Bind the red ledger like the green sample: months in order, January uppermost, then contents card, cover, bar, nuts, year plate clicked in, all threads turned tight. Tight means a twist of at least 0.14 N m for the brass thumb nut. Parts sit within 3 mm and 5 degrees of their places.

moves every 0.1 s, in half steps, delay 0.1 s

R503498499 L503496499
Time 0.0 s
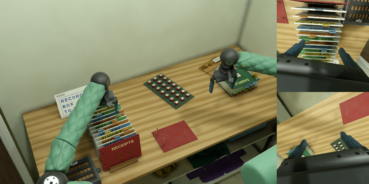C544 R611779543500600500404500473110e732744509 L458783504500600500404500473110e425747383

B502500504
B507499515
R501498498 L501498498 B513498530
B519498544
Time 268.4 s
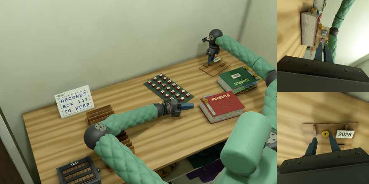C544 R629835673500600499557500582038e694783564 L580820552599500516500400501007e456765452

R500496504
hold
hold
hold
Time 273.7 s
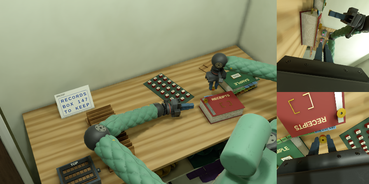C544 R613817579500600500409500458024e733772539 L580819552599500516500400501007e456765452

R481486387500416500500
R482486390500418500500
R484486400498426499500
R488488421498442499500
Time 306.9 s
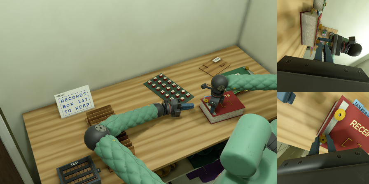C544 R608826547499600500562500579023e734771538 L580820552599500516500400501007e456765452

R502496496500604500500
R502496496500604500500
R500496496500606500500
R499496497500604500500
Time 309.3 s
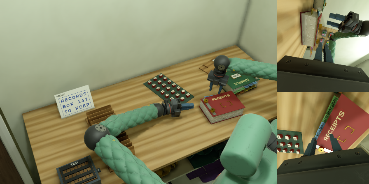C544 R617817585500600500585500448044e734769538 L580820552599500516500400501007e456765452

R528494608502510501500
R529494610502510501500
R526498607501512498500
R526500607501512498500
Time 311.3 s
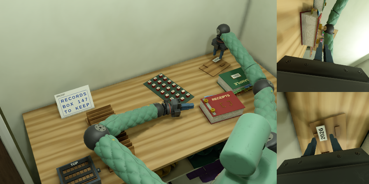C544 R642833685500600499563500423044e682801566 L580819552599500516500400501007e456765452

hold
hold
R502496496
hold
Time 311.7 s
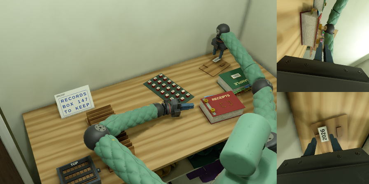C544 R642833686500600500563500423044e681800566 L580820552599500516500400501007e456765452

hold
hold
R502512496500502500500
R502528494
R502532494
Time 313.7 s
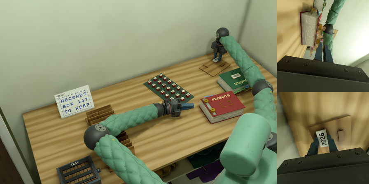C544 R643841685500600499563500422029e681803565 L580820552599500516500400501007e456765452

R501466494
R500452480502502501500
R496452457502504501500
R496456433500506500500
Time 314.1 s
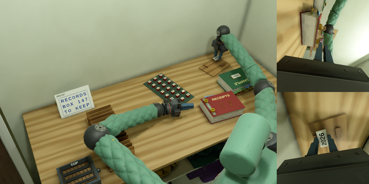C544 R642833681500600501562500421029e687802564 L580820552599500516500400501007e456765452

R494454413498506499500
R492454397497508501500
R492456392499508502500
R492460390499508502500e576474465
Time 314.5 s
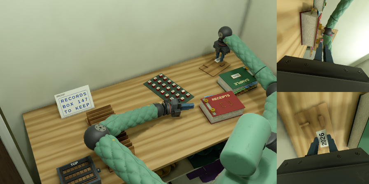C544 R641825662500600501558501418029e705800556 L580819552599500516500400501007e456765452

R491466388497510501500e574460464
R492470386497510501500
R491476383497510501500
R491482383497508501500
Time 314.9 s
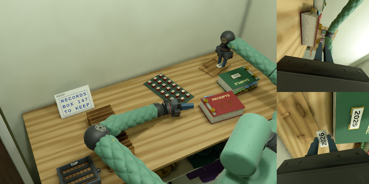C544 R638819639500600501552500415029e723788547 L580819552599500516500400501007e456765452

R492486386499508502500
R491490383499510502500
R491494383499510502500
R491500383497508501500
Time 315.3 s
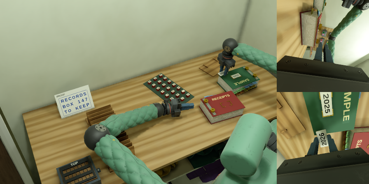C544 R636818615500600501546501411029e736766536 L580819551599500516500400501007e456765452

R491504383497508501500
R491508383499510502500
R491510383499510502500
R490510385499510502500
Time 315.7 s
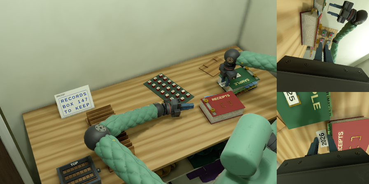C544 R634820591500600501541501409029e742747526 L580819552599500516500400501007e456765452

R491512383498508499500
R493510395498508499500
R492508412499506502500
R493504430499506502500
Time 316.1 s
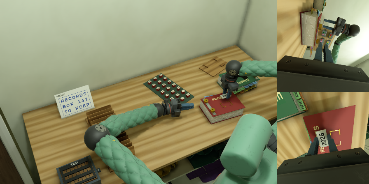C544 R632823570500600500535500406029e744736519 L580819552599500516500400501007e456765452

R496502453
R498500469500502500500
R498500480500502500500
hold
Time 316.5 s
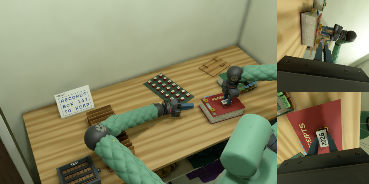C544 R632824562500600500533500406029e745734517 L580820552599500516500400501007e456765452

R500496496
hold
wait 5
R503506497
R503512497
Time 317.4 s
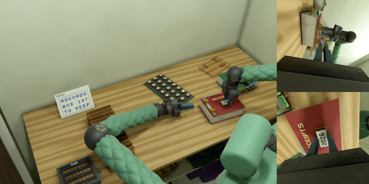C544 R632824562500600500533500406029e745734517 L580819552599500516500400501007e456765452

R503512497
R501510498
hold
hold
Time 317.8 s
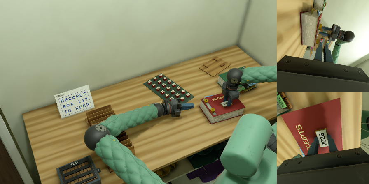C544 R632827562500600500533500406029e745734518 L580820552599500516500400501007e456765452

hold
R500496496500500500510
R500496496500500500507
hold
hold
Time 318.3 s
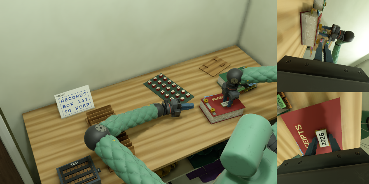C544 R632827562500600500533500406039e745734518 L580819552599500516500400501007e456765452

R501492498
R501486498
R501484498
hold
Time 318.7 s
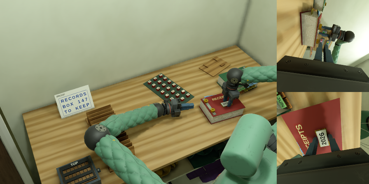C544 R632826562500600500533500406036e745734517 L580820552599500516500400501007e456765452

hold
R499496497500500500464
hold
hold
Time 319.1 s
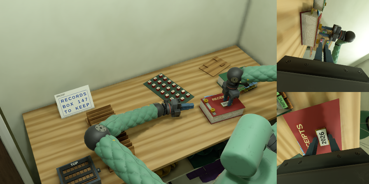C544 R632825562500600500533500406027e745734517 L580820552599500516500400501007e456765452

hold
R501498498
R501506498
R501514498
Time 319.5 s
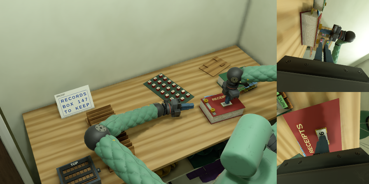C544 R632825562500600500533500406000e745734517 L580819552599500516500400501007e456765452

R500520496
R500522496
R500524496
hold
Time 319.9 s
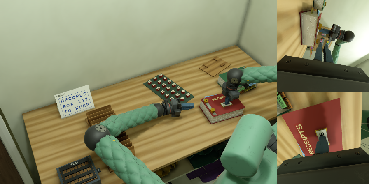C544 R632827562499600500533501406000e745734518 L580819551599500516500400501007e456766452

hold
R502520496
R502512496
R502502496
R502494496
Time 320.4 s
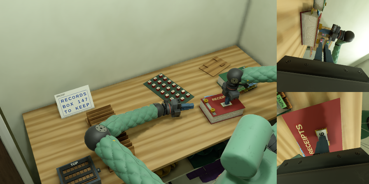C544 R632827562499600500533500406000e745734518 L580820552599500516500400501007e456766452

R502486496
hold
R500490496503500499537
hold
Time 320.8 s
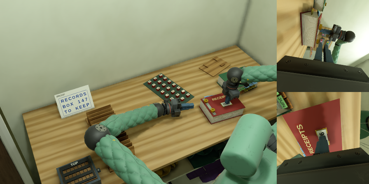C544 R632825562500600500533500406000e745733517 L580820552599500516500400501007e456765452

R499496497500500500500
hold
hold
hold
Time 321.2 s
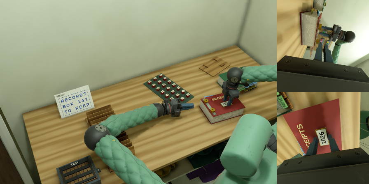C544 R632825562500600500533500406037e745733517 L580819552599500516500400501007e456765452

hold
R500504496
R499512497
R501510498
R501502498
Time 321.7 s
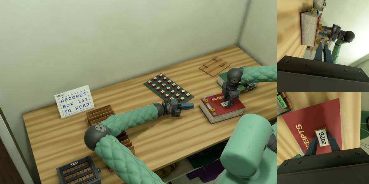C544 R632827562500600500533500406037e745734518 L580819552599500516500400501007e456765452

hold
R500496496500500500463
hold
hold
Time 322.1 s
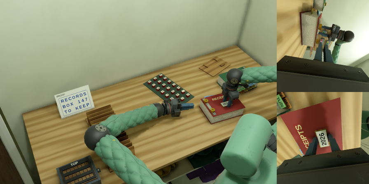C544 R632827562500600500533500406029e745734518 L580819552599500516500400501007e456765452

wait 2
R501494498
R501490498
hold
R499490497
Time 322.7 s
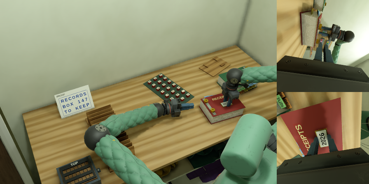C544 R632827562500600500533500406029e744734518 L580820552599500516500400501007e456765452

hold
hold
hold
R501498498
R501502498501500503513
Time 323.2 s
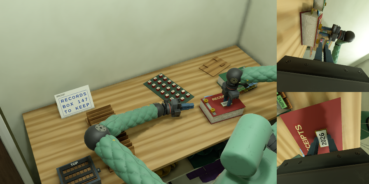C544 R632827562501600500533500406029e745734518 L580819552599500516500400501007e456765452

hold
hold
hold
R500494496
R500472496
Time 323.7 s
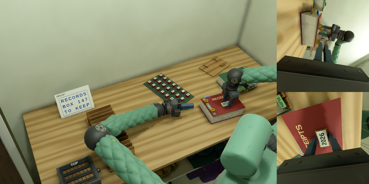C544 R632827562499600500533500406042e745734517 L580820552599500516500400501007e456765452

R500448496
R501420498
R501406498
R501414498
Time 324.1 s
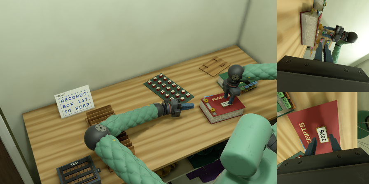C544 R632815562499600500533500406042e746730513 L580819552599500516500400501007e456765452

R499438497
R501468498
R501488498
hold
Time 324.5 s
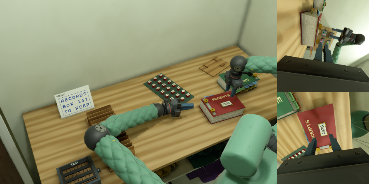C544 R632805562499600500533500406042e747728511 L580820552599500516500400501007e456766452

hold
hold
hold
hold
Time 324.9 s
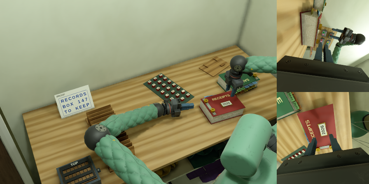C544 R632805562499600500533500406042e747728511 L580820552599500516500400501007e456765452

hold
hold
hold
hold
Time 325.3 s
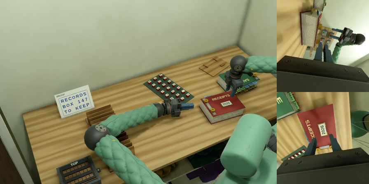C544 R632805562499600500533500406042e747728511 L580820552599500516500400501007e456765452

done
